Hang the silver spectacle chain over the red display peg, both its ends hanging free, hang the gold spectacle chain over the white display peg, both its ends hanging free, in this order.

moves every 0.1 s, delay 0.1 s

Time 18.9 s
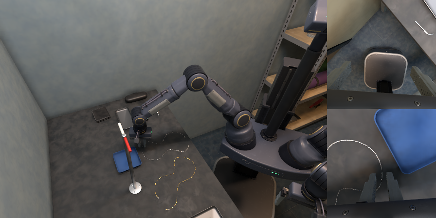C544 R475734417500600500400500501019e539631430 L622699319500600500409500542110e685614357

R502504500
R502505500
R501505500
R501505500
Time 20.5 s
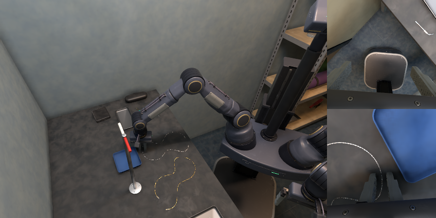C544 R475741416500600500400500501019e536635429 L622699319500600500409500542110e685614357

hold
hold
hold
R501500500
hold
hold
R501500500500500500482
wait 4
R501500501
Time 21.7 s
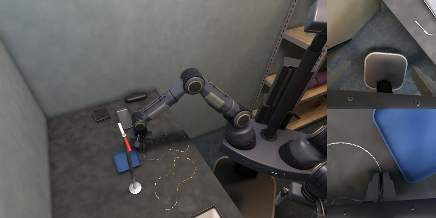C544 R475741416500600500400500501001e536635429 L622699319500600500409500542110e685614357

hold
hold
R502499501
R502496501
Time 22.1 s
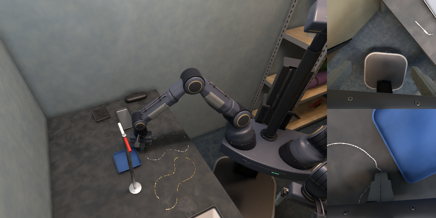C544 R475741416500600500400500501000e536635429 L622699319500600500409500542110e685614357

R503491501499501500500
R503485500499502501500
R504480501498503502500
R504475501498504502500
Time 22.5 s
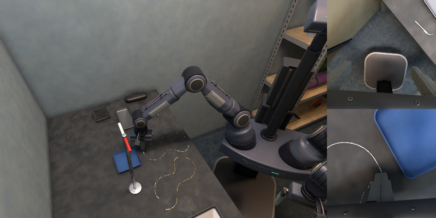C544 R475737416499600499400499503000e537633430 L622699319500600500409500542110e685614357

R505469502497505501500
R506463501497506502500
R507459501496507503500
R508454499495509503500
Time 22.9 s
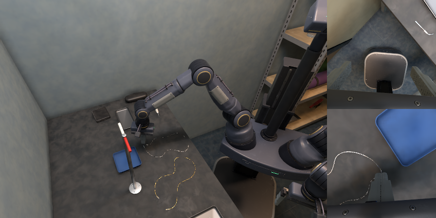C544 R477724417496600495401497510000e544626433 L622699319500600500409500542110e685614357

R509451497495510503500
R509449493494511503500
R509450489494512504500
R509452485494512504500
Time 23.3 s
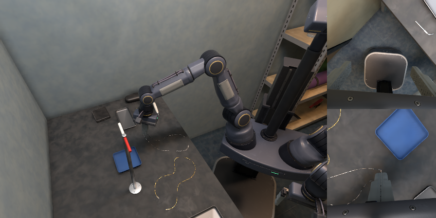C544 R480704415490599488404493526000e556618438 L622699319500600500409500542110e685614357

R510453479493512504500
R509455475493512504500
R509457471493512504500
R509460466494512504500
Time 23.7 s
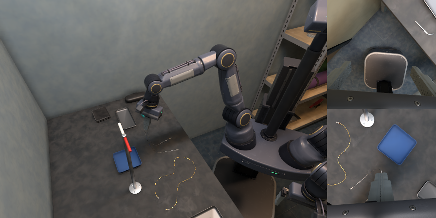C544 R484684405481596481410491543000e566614443 L622699319500600500409500542110e685614357

R509462462494512504500
R509464459493512504500
R509463457493513504500
R509465457493513504500
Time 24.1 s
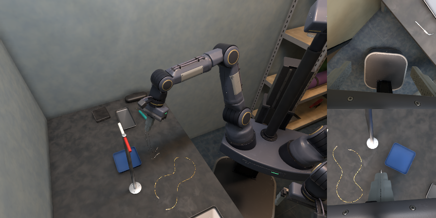C544 R487669389472593477420490560000e570612445 L622699319500600500409500542110e685614357

R508465456493512504500
R508464455493512504500
R505467457493512504500
R501469458493513505500
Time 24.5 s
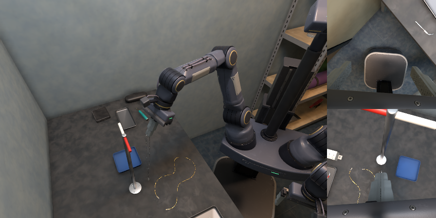C544 R490654370462589474433493574000e567613441 L622699319500600500409500542110e685614357

R497472460494512504500
R495475462494511504500
R492479466494510504500
R491483471495508503500
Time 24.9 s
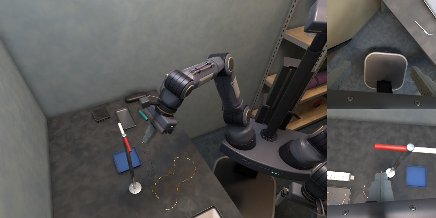C544 R488643353453584474447496585000e562615430 L622699319500600500409500542110e685614357

R490486475496507503500
R489489479497506503500
R489492484497505502500
R489496488498504502500
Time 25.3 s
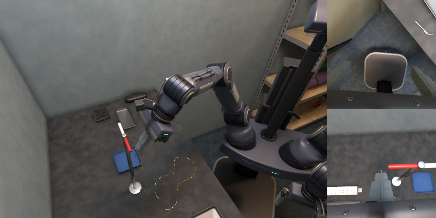C544 R483638343447581475456499590000e558619418 L622699319500600500409500542110e685614357

R490498492
R492499495499501501500
R496499498
R499498500
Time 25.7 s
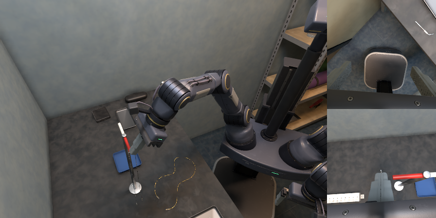C544 R479638340445580475459500591000e556622411 L622699319500600500409500542110e685614357

hold
hold
hold
hold
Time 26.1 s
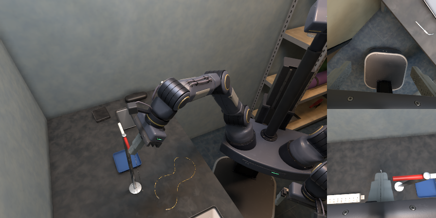C544 R479637339445580475459500591000e555622410 L622699319500600500409500542110e685614357

hold
hold
R501500501
hold
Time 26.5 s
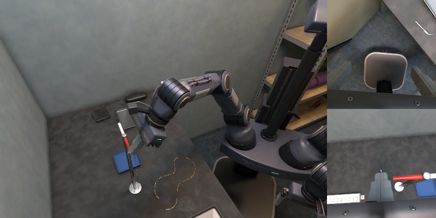C544 R479637339445580475459500591000e555622410 L622699319500600500409500542110e685614357

hold
hold
hold
hold
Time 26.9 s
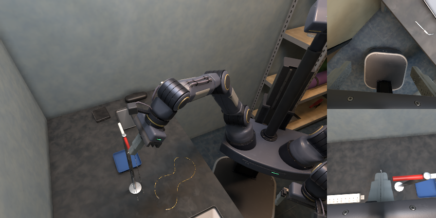C544 R479638340445580475459500591000e555622410 L622699319500600500409500542110e685614357

hold
hold
hold
hold
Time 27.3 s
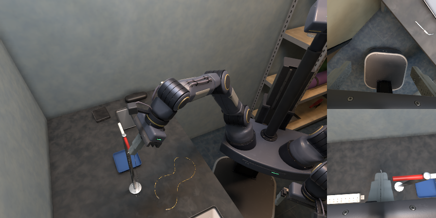C544 R479638340445580475459500591000e555622411 L622699319500600500409500542110e685614357

hold
R501501505
R500502509
R498502512
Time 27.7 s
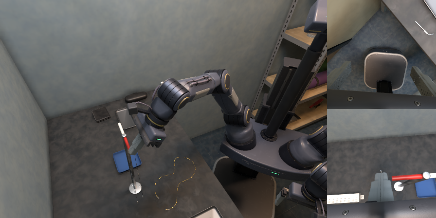C544 R479638341445580475459500591000e556622411 L622699319500600500409500542110e685614357

R496503513
R495503515
R495501515
R496500515
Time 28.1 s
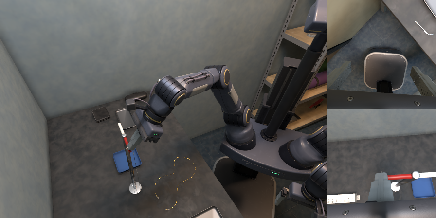C544 R476640346445580475459500591000e556620416 L622699319500600500409500542110e685614357

R495501514
R496502512
R497502510
R500501506
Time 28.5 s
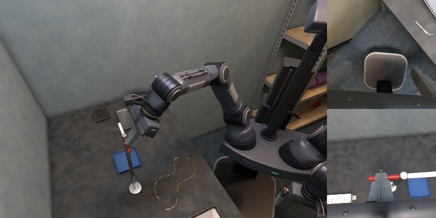C544 R474641351445580475459500591000e556619420 L622699319500600500409500542110e685614357

hold
hold
hold
hold
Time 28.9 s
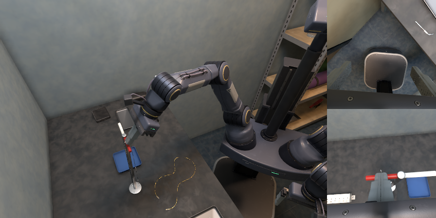C544 R474641352445580475459500591000e556619422 L622699319500600500409500542110e685614357

hold
hold
hold
R501499501500500500524
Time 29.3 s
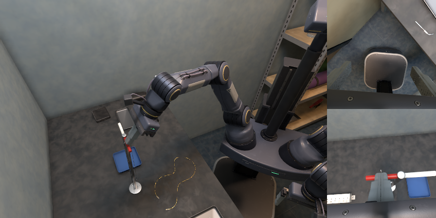C544 R474641352445580475459500591000e556619422 L622699319500600500409500542110e685614357

hold
hold
hold
hold
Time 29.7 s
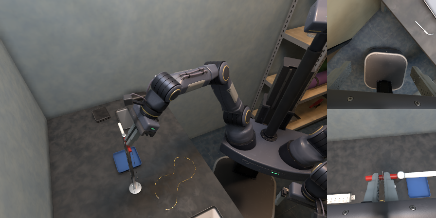C544 R474641352445580475459500591016e556619422 L622699319500600500409500542110e685614357

hold
hold
hold
hold
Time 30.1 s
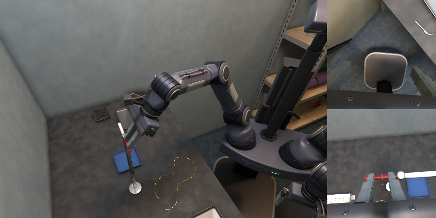C544 R474641352445580475459500591024e556619422 L622699319500600500409500542110e685614357

hold
hold
R502498501500500500494
R508494503
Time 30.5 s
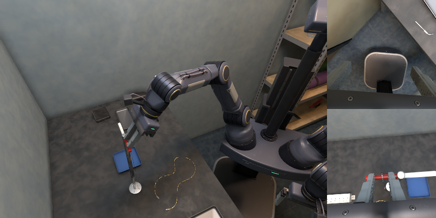C544 R474641352445580475459500591024e556619422 L622699319500600500409500542110e685614357

R516489507500501500500
R530487514499504498500
R541491519499506496500
R545504523500509493500
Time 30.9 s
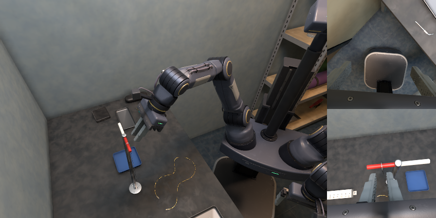C544 R482637356446581477462501592018e560616426 L622699319500600500409500542110e685614357

R544520524500512491500
R537534524500513490500
R531541524500513490500
R527545523499513490500
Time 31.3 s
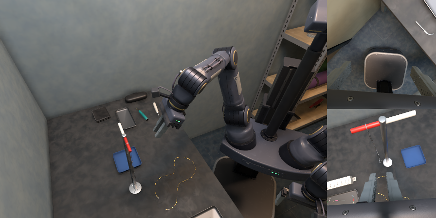C544 R499647365453587485478505597018e568613438 L622699319500600500409500542110e685614357

R526545523499513491500
R526547524500513490500
R526546524500513490500
R526546524499513490500
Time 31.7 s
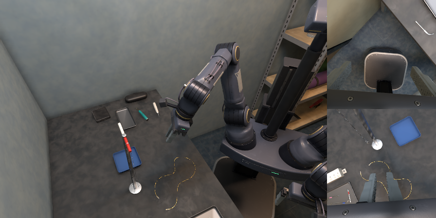C544 R509667375463592492498508600018e572612446 L622699319500600500409500542110e685614357

R526545523499513491500
R525544523500513491500
R525545523500513490500
R525544522499512490500
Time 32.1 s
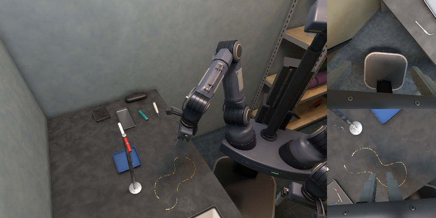C544 R520687385474597497519508598018e575612451 L622699319500600500409500542110e685614357

R525545523499512491500
R525546523499513491500
R523547521499513491500
R520549518499513491500
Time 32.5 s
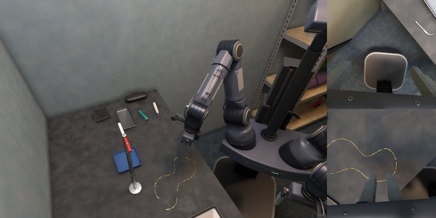C544 R530706394487599499537505593018e576612452 L622699319500600500409500542110e685614357

R517549516500512491500
R515550513500510493500
R510546509499506495500
R506536505499503497500
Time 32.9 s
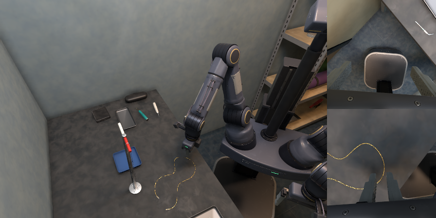C544 R537728400498600500552501585018e571612445 L622699319500600500409500542110e685614357

R502524502
R502512501
R501503501500500501500
hold
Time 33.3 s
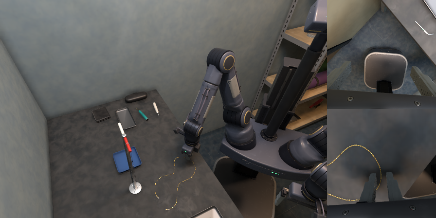C544 R538737400500600500553500585018e564614437 L622699319500600500409500542110e685614357

hold
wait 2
R500499500
hold
hold
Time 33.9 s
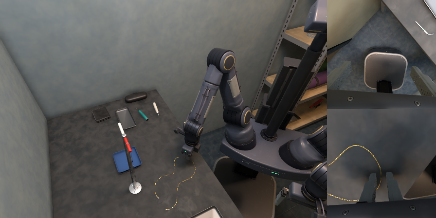C544 R537737400500600500553500585018e564614437 L622699319500600500409500542110e685614357

hold
R500501500
R500503500
R500504500
R501505501
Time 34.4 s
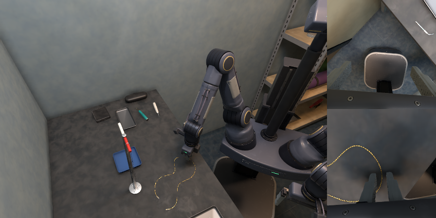C544 R537738400500600500553500585018e563614436 L622699319500600500409500542110e685614357

R501505501
R501505500
R501505500
R501505501
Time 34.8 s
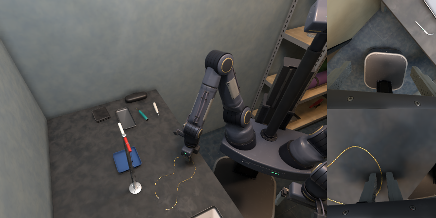C544 R537740400500600500553500585018e562615434 L622699319500600500409500542110e685614357

R500504501
R501499501
hold
hold
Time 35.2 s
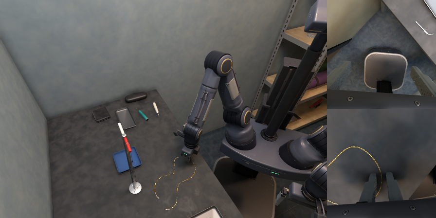C544 R537741400500600500553500585018e561615433 L622699319500600500409500542110e685614357

hold
hold
R500499500
hold
hold
R501500500
hold
hold
R501500501500500500482
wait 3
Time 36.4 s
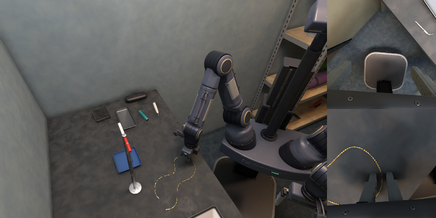C544 R537741400500600500553500585018e561615433 L622699319500600500409500542110e685614357

hold
hold
R501500500
R500498500
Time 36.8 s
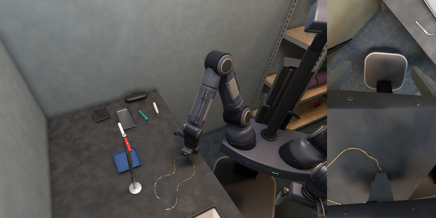C544 R537741400500600500553500585000e561615434 L622699319500600500409500542110e685614357

R500494500
R500488499500499501500
R499482498500498502500
R499477497500496502500
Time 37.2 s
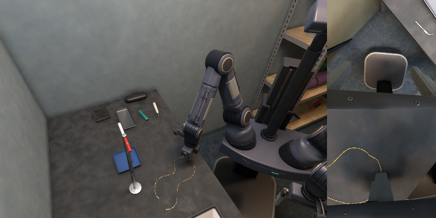C544 R537738400500600500553500585000e563615435 L622699319500600500409500542110e685614357

R498472497500495502500
R498467496500495503500
R497462496500494504500
R496457495501492505500
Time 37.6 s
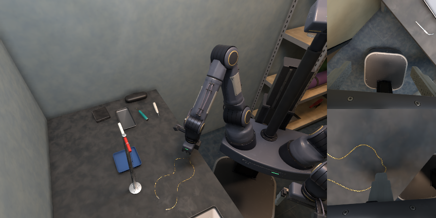C544 R536727398496600500547502588000e570612443 L622699319500600500409500542110e685614357

R494452494501491505500
R492450494500491506500
R489449495500490506500
R486449496501489507500
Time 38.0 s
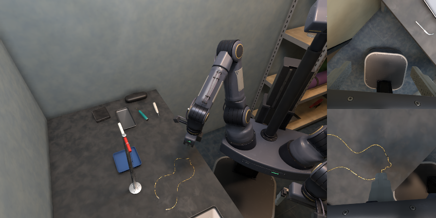C544 R533708396488599499536505593000e577612454 L622699319500600500409500542110e685614357

R483450496501489507500
R480451496501489507500
R477452497501489506500
R475454497500489506500
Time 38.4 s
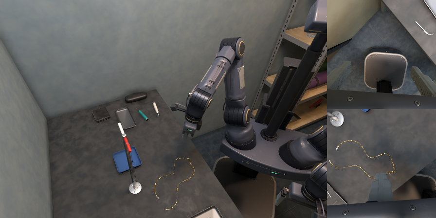C544 R526687394479598498520507598000e580613459 L622699319500600500409500542110e685614357

R472455498500490507500
R470456499501490507500
R467457499501489507500
R466459499501489507500
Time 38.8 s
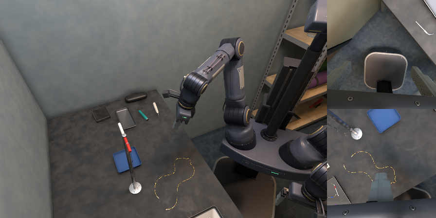C544 R514668393471595494504507600000e579613458 L622699319500600500409500542110e685614357

R465460499500489507500
R464465496500490507500
R462468495500490507500
R460472493501489507500
